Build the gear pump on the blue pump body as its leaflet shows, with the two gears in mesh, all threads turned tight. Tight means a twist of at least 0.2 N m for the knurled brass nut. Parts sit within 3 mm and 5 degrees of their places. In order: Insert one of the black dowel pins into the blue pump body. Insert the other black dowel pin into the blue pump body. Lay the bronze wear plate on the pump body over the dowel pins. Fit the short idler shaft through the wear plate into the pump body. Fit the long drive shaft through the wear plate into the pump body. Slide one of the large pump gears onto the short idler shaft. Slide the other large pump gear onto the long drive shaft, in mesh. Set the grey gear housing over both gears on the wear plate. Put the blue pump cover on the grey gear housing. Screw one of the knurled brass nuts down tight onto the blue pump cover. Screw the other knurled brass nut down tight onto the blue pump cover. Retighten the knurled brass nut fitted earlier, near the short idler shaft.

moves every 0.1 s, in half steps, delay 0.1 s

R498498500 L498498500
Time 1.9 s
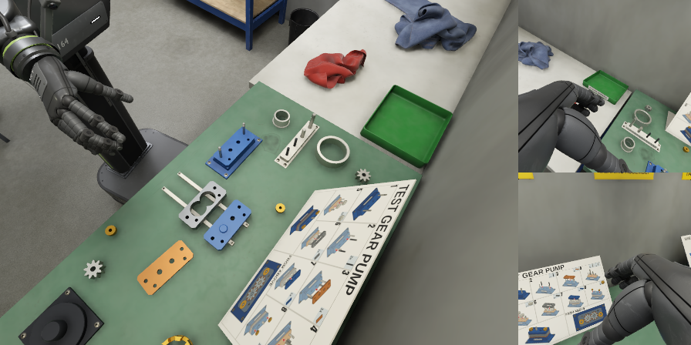C563 R452580311576565498515479403081t513490603i518589604m503590605r489590602l476588586e345550307 L486580442509557419402489482081t513510603i518411604m503411605r489410602l476412586e424575538

B504503495
B515510481
B528519465
B538524453
L516508502 B541526450
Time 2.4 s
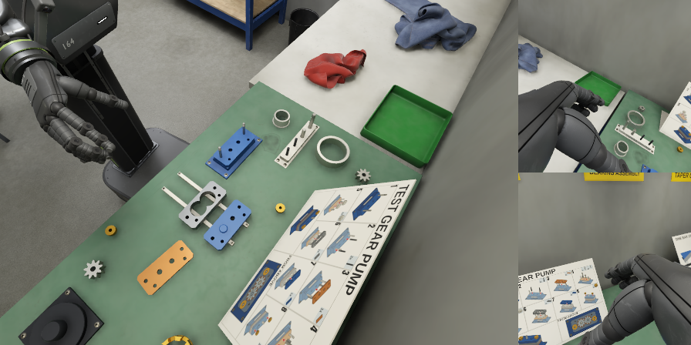C563 R451579306576564493508479403081t513490603i518589604m503590605r489590602l476588586e346550309 L494580434503557418401490489081t513510603i518411604m503411605r489410602l476412586e438575535

B536523456
B525516469
B511507486
hold
hold
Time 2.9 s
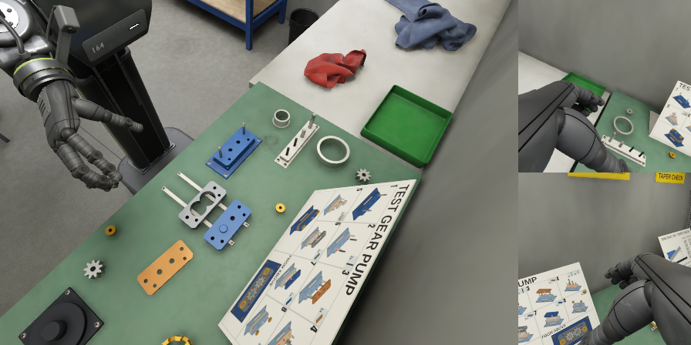C563 R455580297574565484497479402081t513490603i518589604m503590605r489590602l476588586e348550313 L513581420493557418401489500081t513510603i518411604m503411605r489410602l476412586e469575525

hold
hold
hold
hold
hold
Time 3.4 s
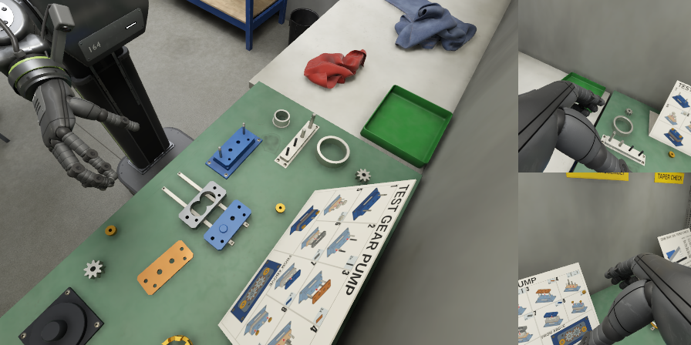C563 R455580297574565484497479402081t513490603i518589604m503590605r489590602l476588586e349550313 L513581420493557418401489500081t513510603i518411604m503411605r489410602l476412586e469575525

hold
hold
hold
hold
R498500502
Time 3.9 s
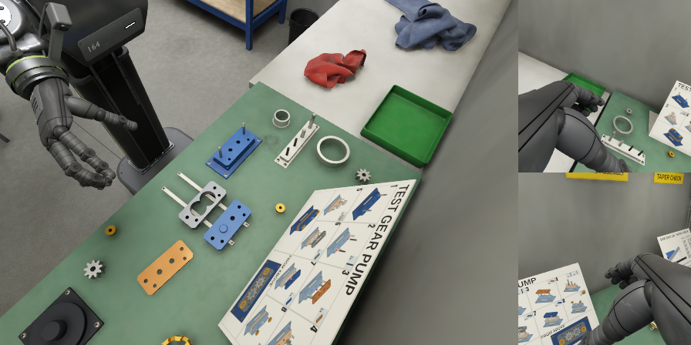C563 R454580297574565484497479402081t513490603i518589604m503590605r489590602l476588586e349550313 L512581420494557418401489500081t513510603i518411604m503411605r489410602l476412586e469575525

R496498502
Lr500501500
Li501500500m501500500r500517501l501507503
Li502500500r501544490l503531505
Lm502500500r502552464l506551488
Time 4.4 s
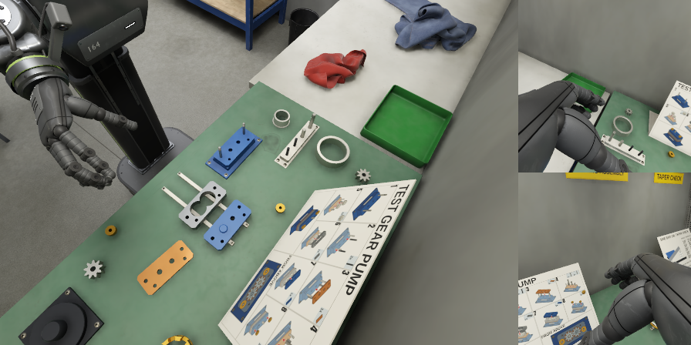C563 R454580297574565484497479402081t513490603i518589604m503590605r489590602l476588586e349550313 L512580420494557418401489500081t513510603i518411604m504411605r490422603l477418588e469575525

Lr502535457l505544464
Ll504520461
Ll500502478
Ll500499493
L498502498500502498500t500498501i500505501m500503500r500499496l500500498
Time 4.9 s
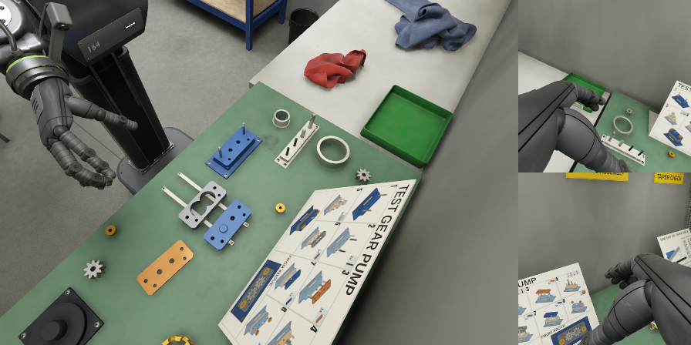C563 R454580297574565484497479402081t513490603i518589604m503590605r489590602l476588586e349550313 L512580420494557418401489500081t513511603i520411604m505411605r492467559l482467552e469575525

L502512484504510494500t500492501i500511501m500508500
L508526466510520488500t500489501i500514501m500512500
L518546442518534482500t500488500i500512500m500512500
L524560422524544474500t500488500i500511500m500512500
L530574404528554470500t500488500i500511500m500512500
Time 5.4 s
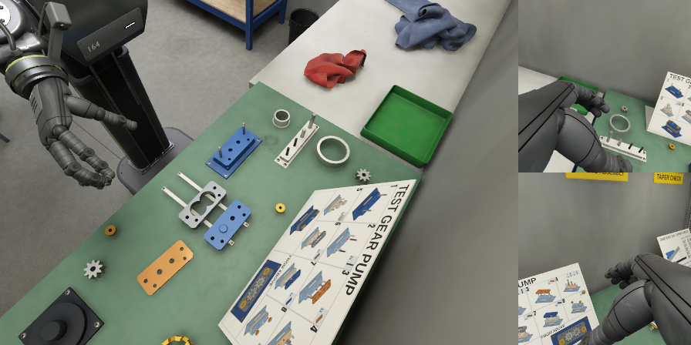C563 R454580297574565484497479402081t513490603i518589604m503590605r489590602l476588586e349550313 L514586414487563424401496513059t513497604i520428606m505424605r492466556l482467550e476580521

L530582394530560466500t500486500i500511500m500512500
L528588386532564464500t500488500i500512500m500512500
L524590384534564462500t500490500i500506500m500511500
L524592384534564460500t500495500i500505500m500505500
L524592384534564460500t500497500m500504500
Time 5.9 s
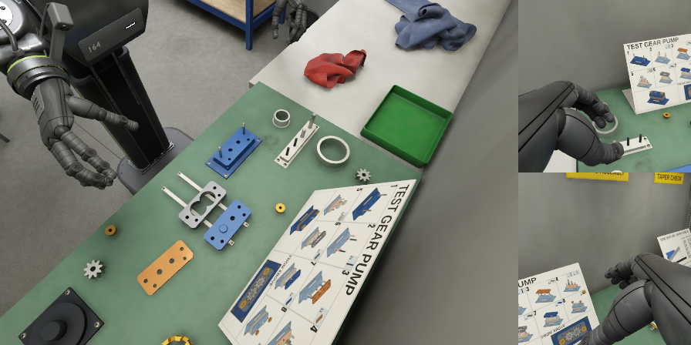C563 R454580297574565484497479402081t513490603i518589604m503590605r489590602l476588586e349550313 L521604392476583449417510555025t513480605i520443606m505443605r492466556l482467550e497604496

L526594384532566460500t500501500m500501500
L526594384532566462500t500494499i500504499m500504499r500500499l500500499
L526596386532564462500t500498500i500500499m500501500r500500499l501500500
L526598388532562462500t500496499i500502499m500502499
L522592400530558464500t500500501i500498500m500499500r500500501
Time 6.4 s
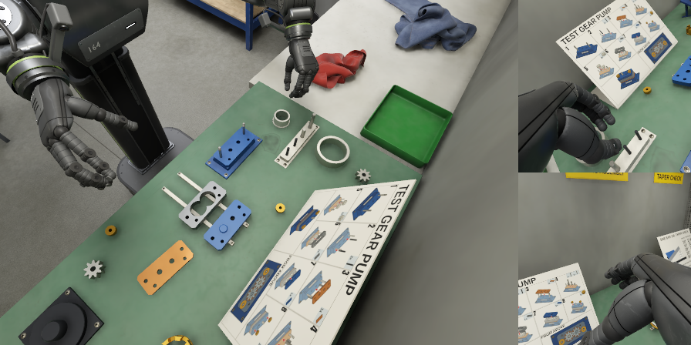C563 R454580297574565484497479402081t513490603i518589604m503590605r489590602l476588586e349550313 L527625368484597481456510589017t513476604i520447605m505446605r492466555l482467550e504612467

L518582416524550468500
L514566440518536476500
L510550462512524482500
L506528482t500500499
L502512494
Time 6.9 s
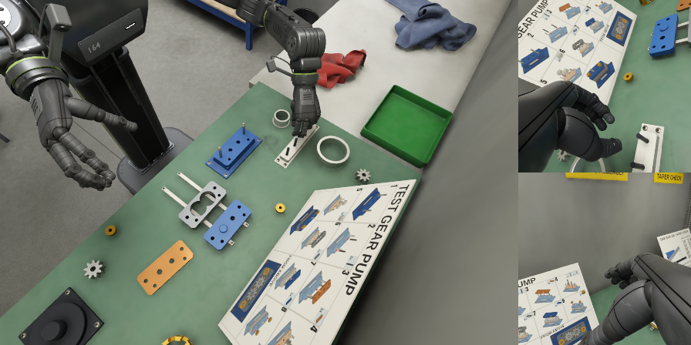C563 R454580297574565484497479402081t513490603i518589604m503590605r489590602l476588586e348550313 L531641353499600500486500599018t513476605i520445605m505445605r492466556l483467550e502612445

hold
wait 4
L500498504
hold
L498498504
hold
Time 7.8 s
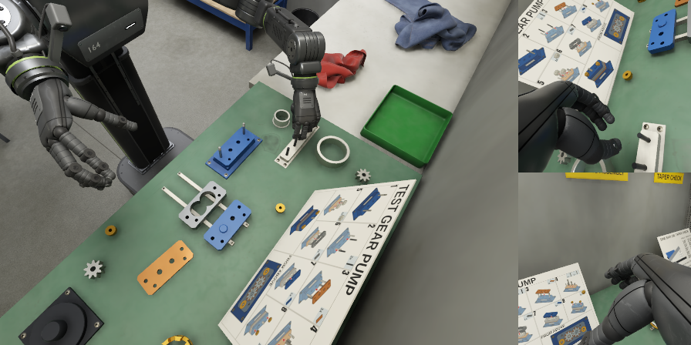C563 R454580297575565484497479402081t513490603i518589604m503590605r489590602l476588586e348550313 L531642353500600500487500599018t513476604i520445605m505445605r492466556l483467550e502613444

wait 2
L492512498
L486528494e496508498
L482548492
L484560494
L490564496
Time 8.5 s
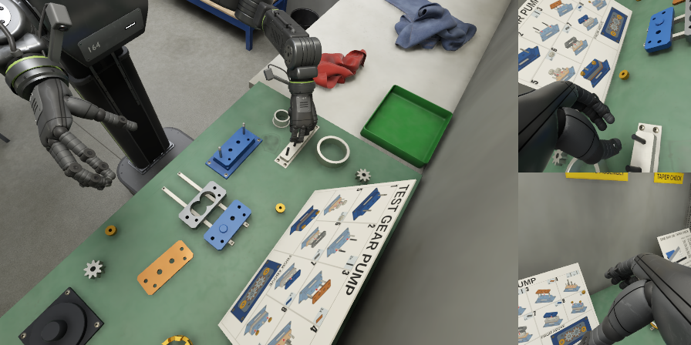C563 R454580297575565484497479402081t513490603i518589604m503590605r489590602l476588586e348550313 L529646352500600500487500599018t513476604i520445605m505445605r492466556l483467550e502614444

L494564500
L496554502
L498542502
L498528502
L498518502
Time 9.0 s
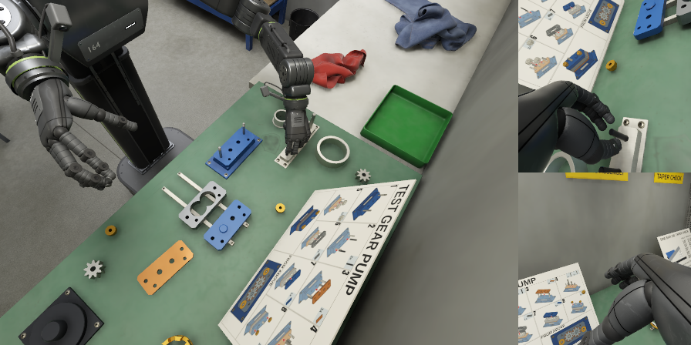C563 R454580297574565484497479402081t513490603i518589604m503590605r489590602l476588586e348550313 L528658351500600500487500599018t513476604i520445605m505445605r492466556l483467550e499619444

hold
hold
hold
Lt500496500i500503500m500504500
hold
Li500504500m500505500
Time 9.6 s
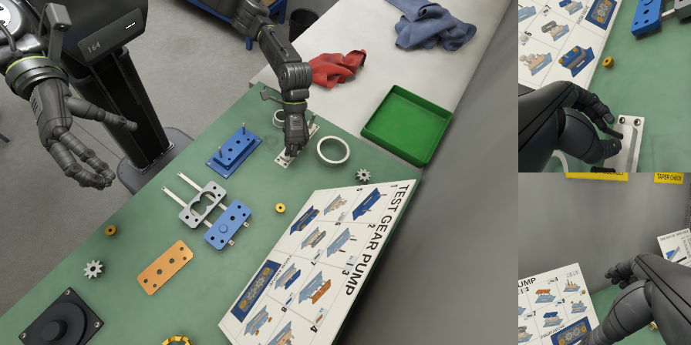C563 R454580297575565484497479402081t513490603i518589604m503590605r489590602l476588586e348550313 L528661351500600500487500599017t513475604i520446605m505446605r492466556l483467550e499621444

Lt500497500i500504500m500505500
Lt500497500i500504500m500505500
Lt500497500i500504500m500505500
Lt500497500i500504500m500505500
Lt500496500i500504500
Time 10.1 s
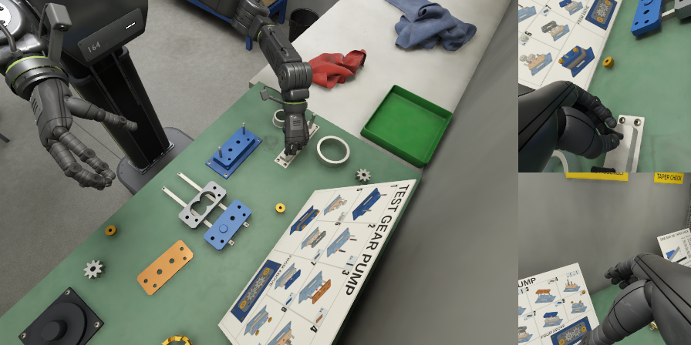C563 R454580297575565484497479402081t513490603i518589604m503590605r489590602l476588586e348550313 L528661351500600500487500599005t513470604i520452605m505454605r492466556l483467550e499620444

Lt500501500i500505500m500500499
Lt500498499i500501500m500502499r500500499
Lt500497499r500500498l500500499
L500494502t500496499l500500498
L500490502r500500498
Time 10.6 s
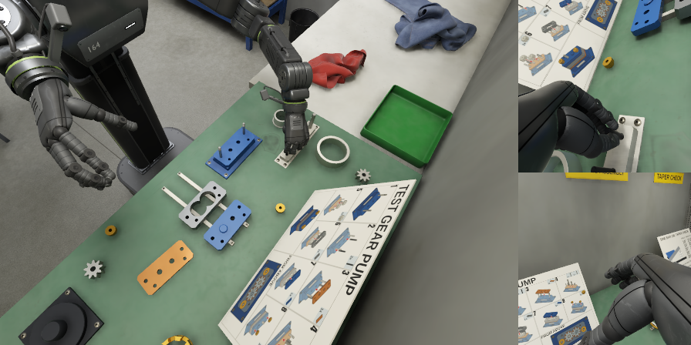C563 R454580297575565484497479402081t513490603i518589604m503590605r489590602l476588586e348550313 L528661351500600500487500599002t513470604i520454606m506456605r492466555l483467550e499620444

L498484502
L498478502i499501499
L498470502r500499499l500499499
L498464502
L498458502
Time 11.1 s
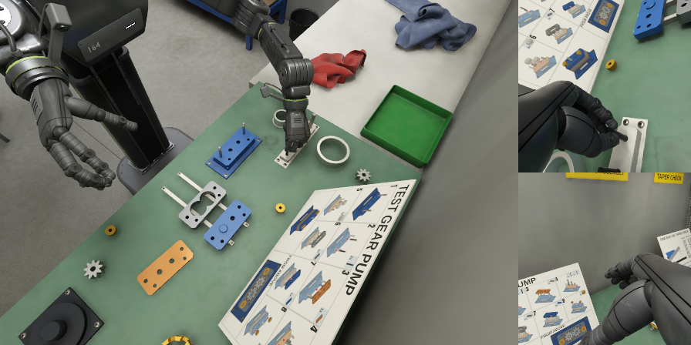C563 R454580297575565484497479402081t513490603i518589604m503590605r489590602l476588586e348550313 L528658351500600500487500599002t513469604i520454605m506456605r492466553l482467548e500619444

L498462502
hold
hold
hold
hold
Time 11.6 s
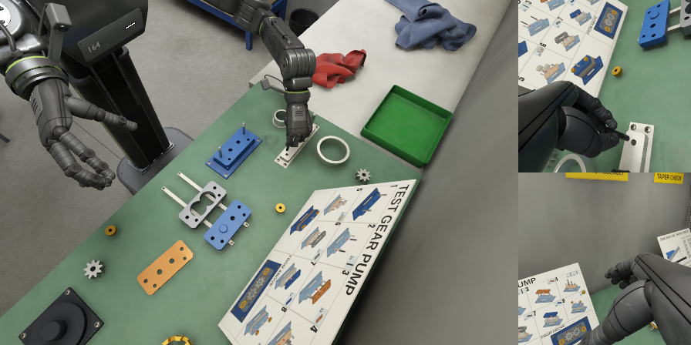C563 R454580297575565484497479402081t513490603i518589604m503590605r489590602l476588586e348550313 L528651351500600500487500599002t513469604i519454605m506456605r492466553l482466547e501617444

L484496500500502500500
L468494498
L442490494500504498500
L422488488498504498500
L400486484498506496500
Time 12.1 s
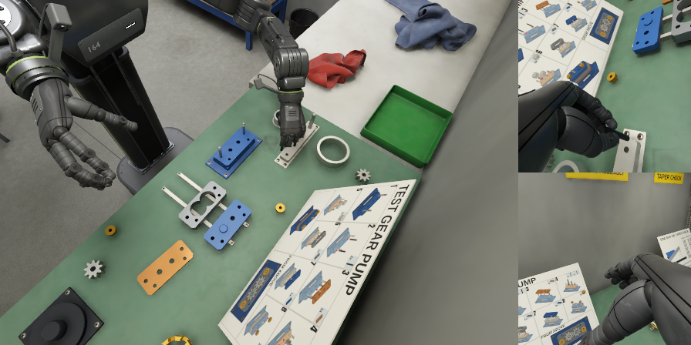C563 R454580297574565484497479402081t513490603i518589604m503590605r489590602l476588586e348550313 L522650350501600500488500599002t513469604i519454605m506456605r492466553l482466547e500617444

L386486482498508496500e496506494
L376486482500508496500
L376488482500508496500
L386492482500508498500
L404496486500506498500
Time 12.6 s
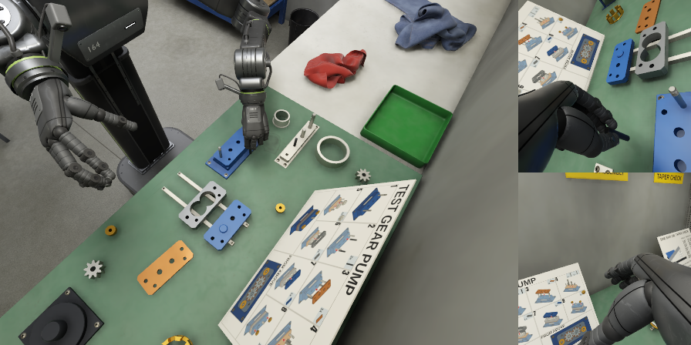C563 R454580297575565484497479402081t513490603i518589604m503590605r489590602l476588586e348549313 L498648346505600499494501600002t513469604i519454605m506456605r492466553l482466547e499619443

L430502490
L452506494500504498500
L474506498
hold
hold
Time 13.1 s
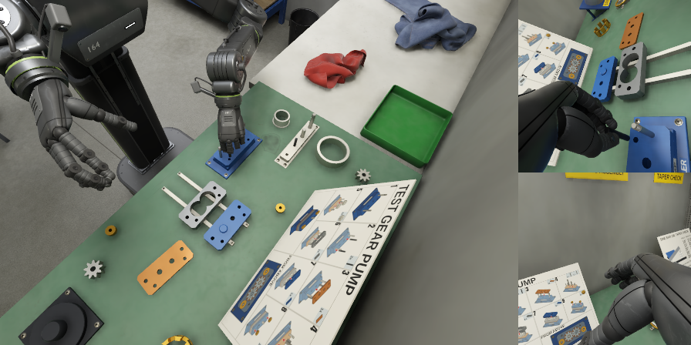C563 R454580297575565484497479402081t513490603i518589604m503590605r489590602l476588586e348549313 L486649344506600499497501600002t513469604i519454605m506456605r492466553l482466547e497622439

hold
L498502504498498500500
L496506504498498498500
L496508504
L496510504498500498500
L498512504
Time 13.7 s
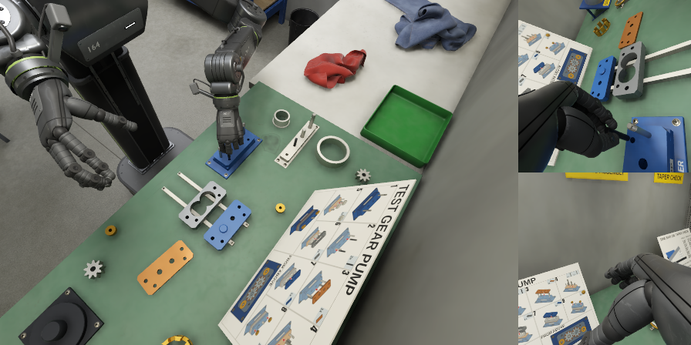C563 R454580297575565484497479402081t513490603i518589604m503590605r489590602l476588586e348549313 L485650344507600499496502600002t513469604i519454605m506456605r492466553l482466547e497622440

L500516502
L500516502
L500516502
L498518502
L498520502
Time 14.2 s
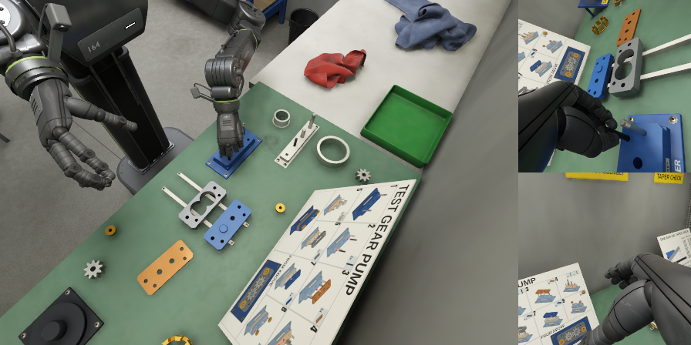C563 R454580297575565484497479402081t513490603i518589604m503590605r489590602l476588586e348549313 L485654344507600498496502600002t513469604i519454605m506456605r492466553l482466547e496624440

L500518504
L500514504
hold
hold
hold
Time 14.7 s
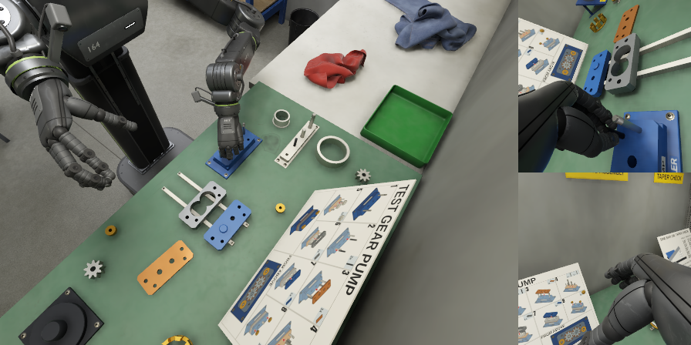C563 R454580297575565484497479402081t513490603i518589604m503590605r489590602l476588586e348549313 L486657344507600498496502600001t513469604i519454605m506457605r492466553l482466547e496626441

hold
Lt500499500i500501500m500501500
Lt501500500i500499500m500500501
Lt500501500m500499500
Lt500502500i500498500m500498500
Lt500503500i500498500m500497500
Lt500503500i500497500m500496500
Lt500504500i500495500m500490500r500500501l500500501
Lm500490499r500500502
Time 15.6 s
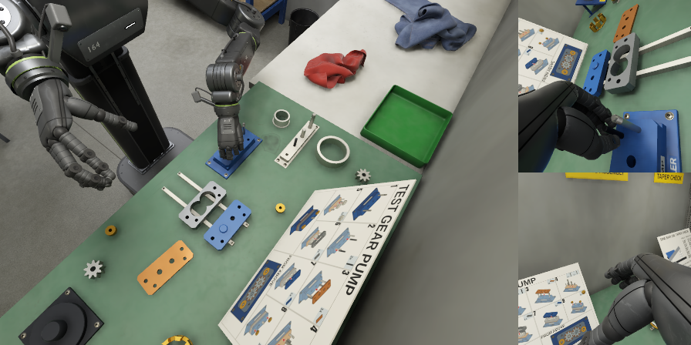C563 R454580297575565484497479402081t513490603i518589604m503590605r489590602l476588586e348549313 L485657344507600498496502600007t513472604i520451605m506454605r492466553l482466547e495626441

Lm500493500l500500501
Lm500499500l500500501
L500488502r500501501
L502468502m500502500
L508442504t500501500i500499500m499500500l500501501e516468494
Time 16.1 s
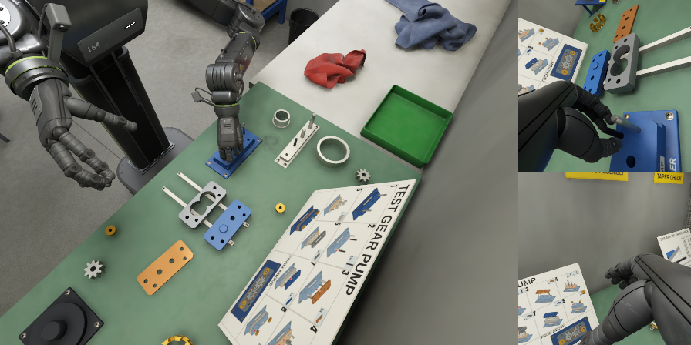C563 R454580297575565484497479402081t513490603i518589604m503590605r489590602l476588586e348549313 L485657344507600498496502600016t513475604i520446605m506445605r492466555l482466549e496626441

L518416508500502500500e530438498
L538404514500504502500m500499500e534428506
L566406522502506504500e532430516
L592426530502508504500
L614454536502510504500
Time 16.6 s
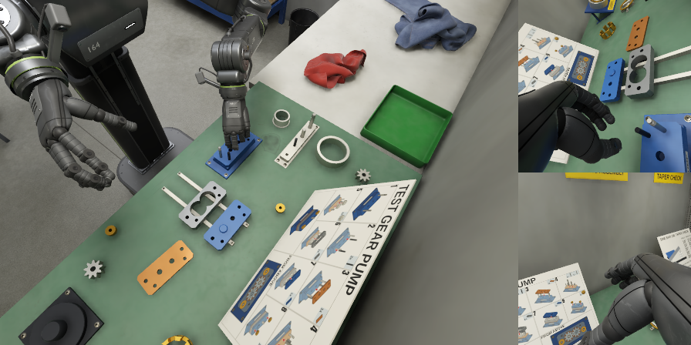C563 R454580297575565484497479402081t513490603i518589604m503590605r489590602l476588586e348550313 L491641346506600498498502600018t513476604i520446605m505445605r492467555l482467550e501615442

L624484538500512504500
L628510540500512506500
L626530540502512504500
L622546538502512504500
L610554534502510502500
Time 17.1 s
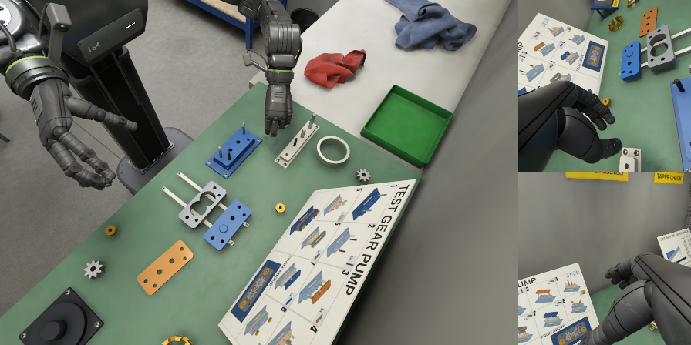C563 R454580297575565484497479402081t513490603i518589604m503590605r489590602l476588586e348550313 L516638353502600499506501600018t513476604i520446605m505445605r492467555l482467550e503610447

L594558530500510502500
L572554524
L548546518500504500500
L528532510
L512518506
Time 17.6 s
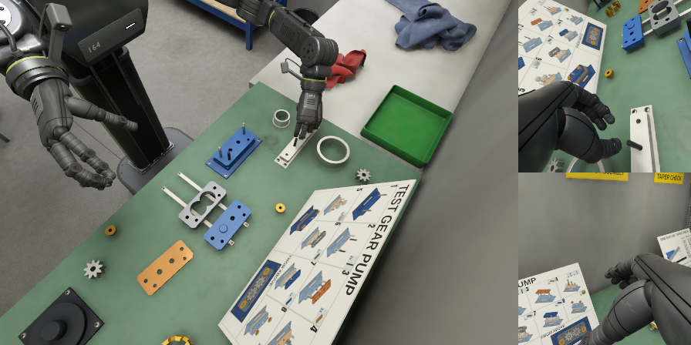C563 R454580297574565484497479402081t513490603i518589604m503590605r489590602l476588586e348550313 L536649359500600499513501599018t513476604i520446605m505445605r492467555l482467550e502612445

hold
hold
hold
hold
L492506502
L486514504502502500500
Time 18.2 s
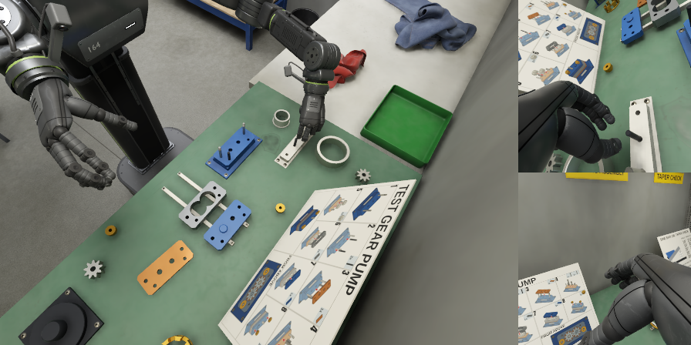C563 R454580297575565484497479402081t513490603i518589604m503590605r489590602l476588586e348550313 L537651359500600500513500599018t513476604i520446605m505445605r492467555l482467550e502613444

L484524504
L486530504
L492532504
L494532502
L496528502
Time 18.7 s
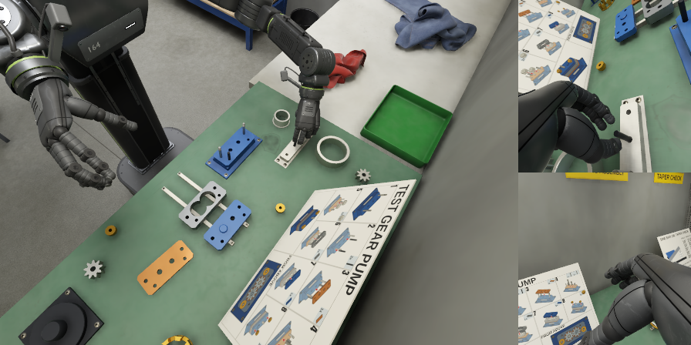C563 R454580297574565484497479402081t513490603i518589604m503590605r489590602l476588586e348550313 L535656360500600501514499599018t513476604i520446605m505445605r492467555l482467550e501615445

L498520502
L498514502
L498508502
L498504502
hold
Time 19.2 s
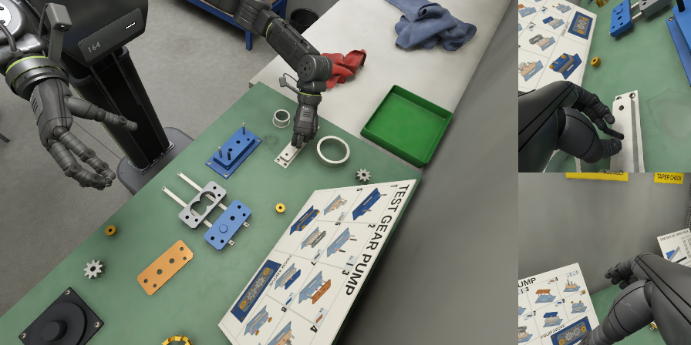C563 R454580297574565484497479402081t513490603i518589604m503590605r489590602l476588586e348550313 L535661360500600501514499599018t513476604i520446605m505445605r492467555l482467550e501617445

hold
Lt500495500i500505500m500505500
hold
Li500505500m500505500
Lt500496500i500505500m500505500
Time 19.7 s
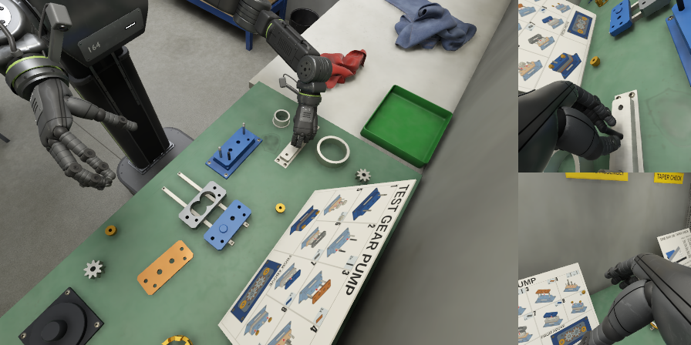C563 R454580297574565484497479402081t513490603i518589604m503590605r489590602l476588586e348550313 L535661360500600501514499599010t513472604i520450605m505449605r492467555l482467550e500617445

Lt499496500i500505500m500505500
Lt499496500i500506500m500505500
Li500505500m500505500
Lt501497499i500502499m500501499
Li499500499r500499499l500500499
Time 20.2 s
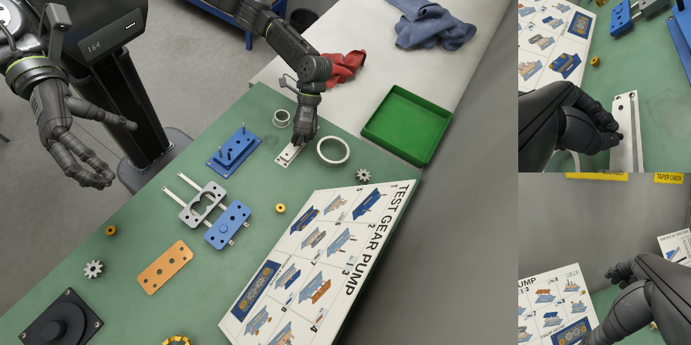C563 R454580297575565484497479402081t513490603i518589604m503590605r489590602l476588586e348550313 L535661360500600501514499599001t512469605i520456606m505455606r492467555l482467550e500617445

L500496502i499499499r500499498l501500498
L498490502i500498499m500501499
L498482502
L498476502t500495499i500501499m500503500r500500499
L498470502
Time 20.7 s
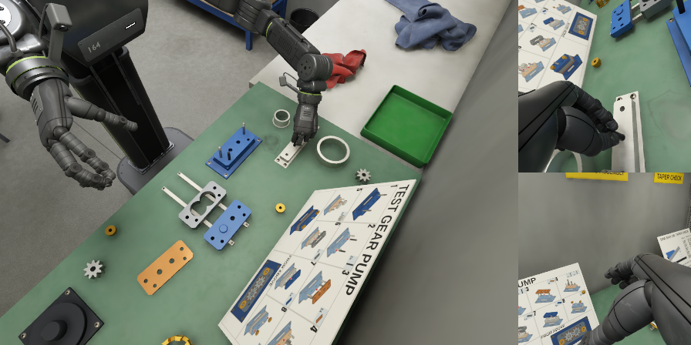C563 R454580297574565484497479402081t513490603i518589604m503590605r489590602l476588586e348550313 L535660360500600501514499599002t513468604i520455605m505454605r492466553l483467548e501617445

L500464502
L500458502
L498462502
L498476502
hold
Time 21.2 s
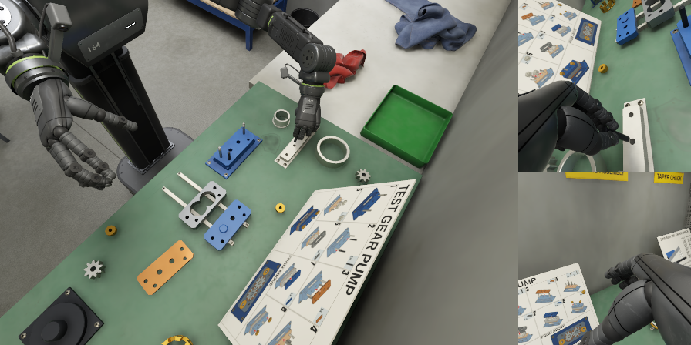C563 R454580297575565484497479402081t513490603i518589604m503590605r489590602l476588586e348550313 L535653360500600501514499599001t513468605i520455606m506454606r492466553l483467548e502614445

hold
hold
L486496502498504500500e502498504
L472492504498510500500e504498510
L450490506498520498500
L434488506498528498500
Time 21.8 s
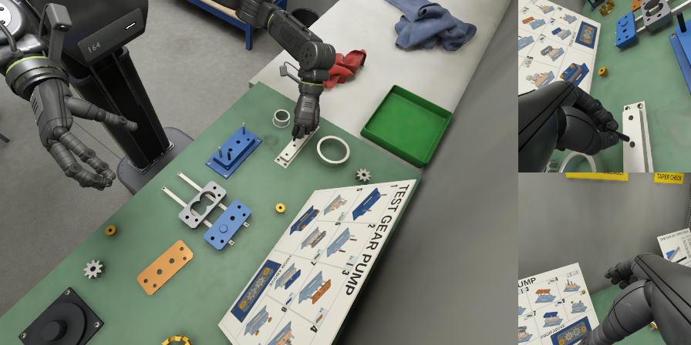C563 R454580297574565484497479402081t513490603i518589604m503590605r489590602l476588586e348550313 L533651359500600500516500599001t513468605i520455606m506454606r492466553l483467548e502614446

L414486506496536498500
L402486506496540498500
L394488508496544496500e500506518
L394488508496544498500e504492516
L404492508496540498500e504492510
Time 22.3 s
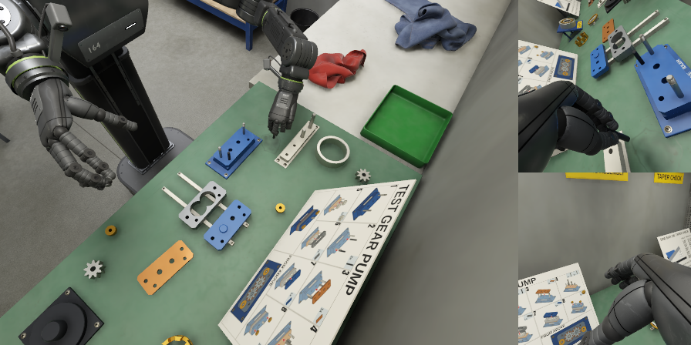C563 R454580297575565484497479402081t513490603i518589604m503590605r489590602l476588586e348550313 L516649360503600497540501592001t513468605i520455606m506454606r492466553l483467548e502616451

L418496508496534500500
L438502506498526500500
L458508504498518502500
hold
L490504502
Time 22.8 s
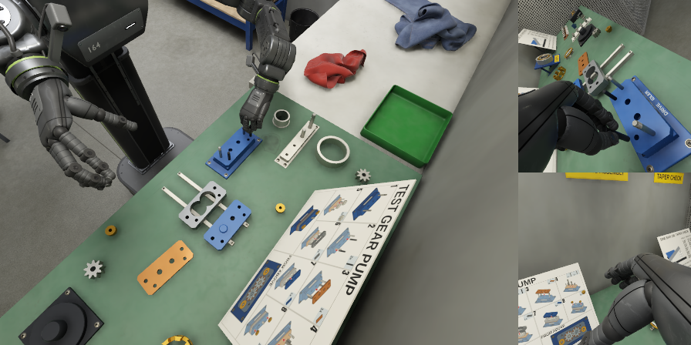C563 R454580297575565484497479402081t513490603i518589604m503590605r489590602l476588586e348550313 L500649361503600494560503580001t513468605i520455606m506454606r492466553l483467548e503616453

hold
hold
hold
L498502502500500498500
L500506504
L500508504
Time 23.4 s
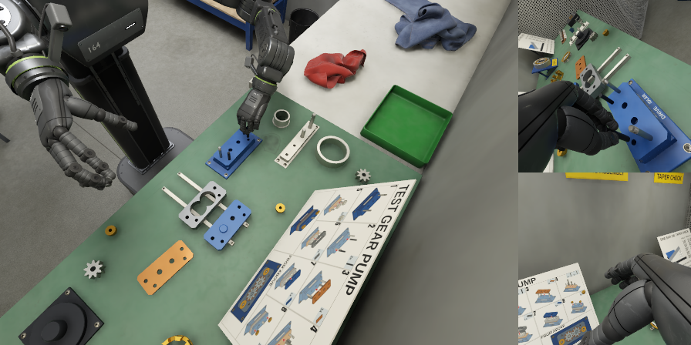C563 R454580297575565484497479402081t513490603i518589604m503590605r489590602l476588586e348550313 L499650361503600494561503579001t513468605i520455606m506454606r492466553l483467548e502616453

L500510504
L498512502
L498514502
L498514502
L500514502
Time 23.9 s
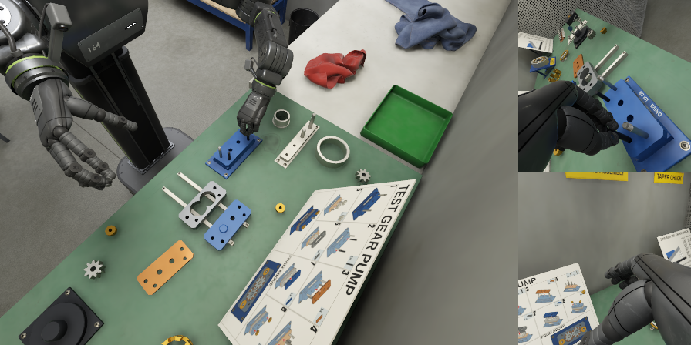C563 R454580297575565484497479402081t513490603i518589604m503590605r489590602l476588586e348550313 L499652361503600494561503579001t513468605i520455606m506454606r492466553l483467548e502617453

L500518502
L500522502
L498520502
L498514502
hold
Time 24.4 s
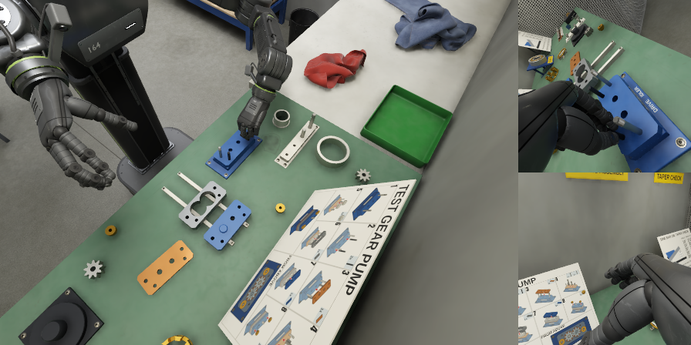C563 R454580297574565484497479402081t513490603i518589604m503590605r489590602l476588586e348550313 L499657361503600494561503579001t513468605i520455606m506454606r492466553l483467548e501619453

hold
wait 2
Ri501500500r500493501l500499501
Rm501500500r500468497l501483506
Ri502500500m502500500r501447475l505457499
Rr502456458l506448476
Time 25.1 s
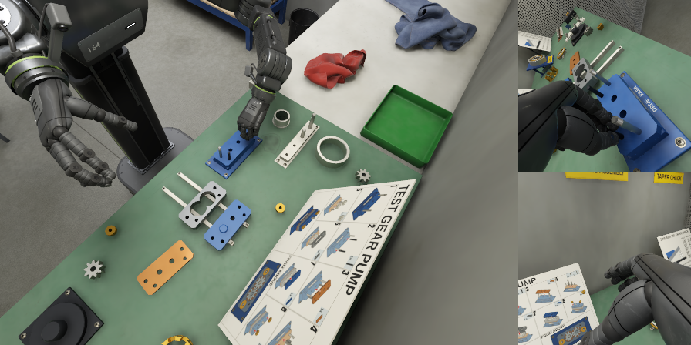C563 R454580297575565484497479402081t513490603i518589604m504590605r489577603l477583588e348550313 L499657361503600494561503579001t513468605i520455606m506454606r492466553l483467548e501619453

Rr501479463l504467460
Rr500498480
Rr500500492l500501485
Rr501500496
Rr501500498 Lt500498500i500501500m500502499
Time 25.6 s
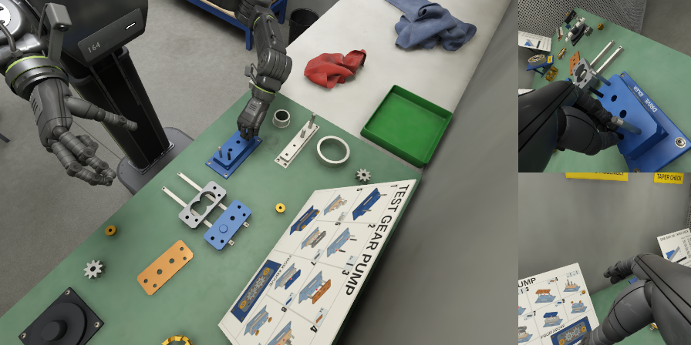C563 R454580297575565484497479402081t513489603i520589604m505590605r491534558l482533552e348550313 L499657361503600494561503579001t513468605i520455606m506454606r492466553l483467548e501619453

Rr500500499 Lt501500500i500501500m500501500
Rr500500499 Lt500501500i500499500m500499500
Lt500501500i500498500m500498500
Lt500502500i500497500m500497500
Lt500503500i500496500m500496500
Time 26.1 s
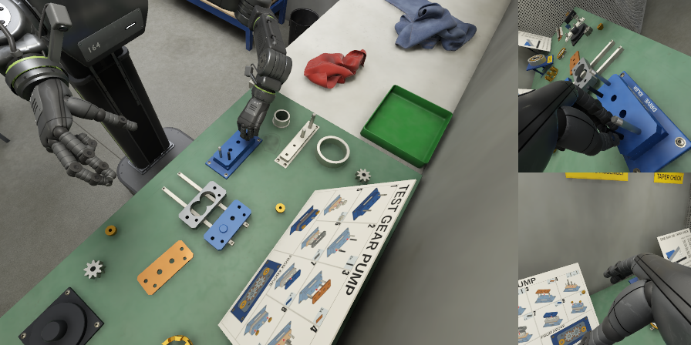C563 R454580297574565484497479402081t513489603i520589604m505590605r492534556l482533550e348550313 L499657361503600494561503579003t513470605i520455606m506453606r492466553l483467548e501619453

Lt500506500i500492500m500493500r500500501l500500501
Lt500504500r500500502
Lm500497499l500500501
Lt500501499l500500501
Lr500500501l500500501
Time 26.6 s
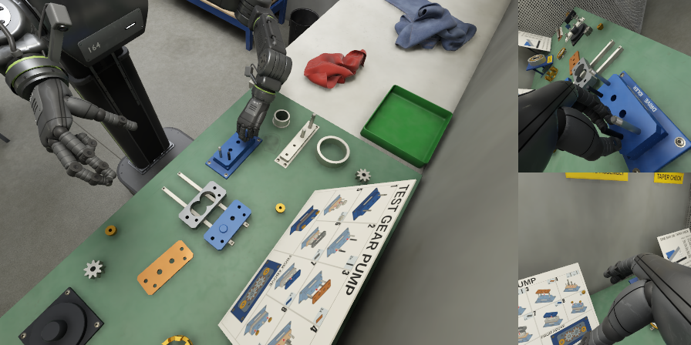C563 R454580297575565484497479402081t513489603i520589604m505590605r492534556l482533550e348550313 L499657361503600494561503579016t513475605i520446606m506446605r492466555l482467549e501619453

Li500501500
L500486502498500500500
L500464502
L506434506496494500500t500503500i500497499m500497500
L514408512492488500500
L530392522482476500500i500497500
